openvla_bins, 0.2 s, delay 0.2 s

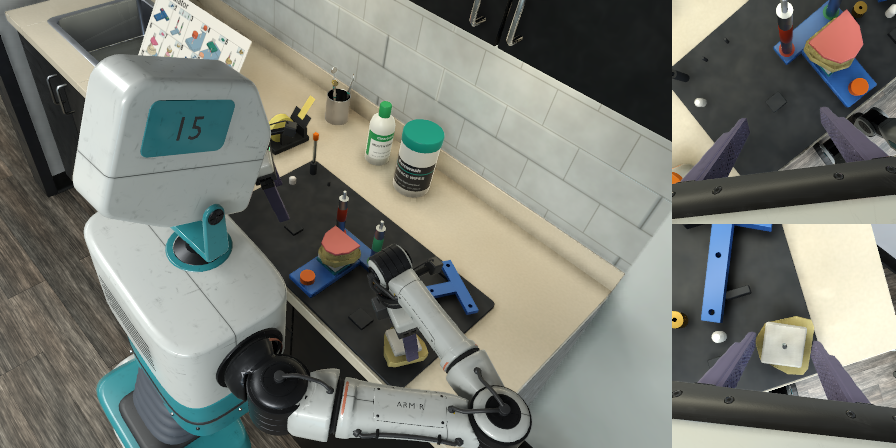R 140 232 1182, 18 62 76, 29 71 -64, 81. L -131 -59 1329, 22 62 75, 20 72 -66, 104. Base. Camera 1073, 9 -68 -73

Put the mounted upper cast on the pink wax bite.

128 128 128 128 128 128 105 128 128 128 128 128 128 207 128 128 128
